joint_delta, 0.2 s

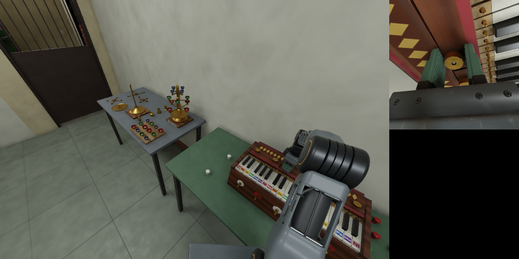R joints 33 40 84 0 57 109, 504 -286 191, 0 0 -100, -62 78 0, 32. Torso joints 472. Base. Camera 26 171 792, 78 4 -62, 5 -100 0

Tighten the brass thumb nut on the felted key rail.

R500500501500499206500 B500500500
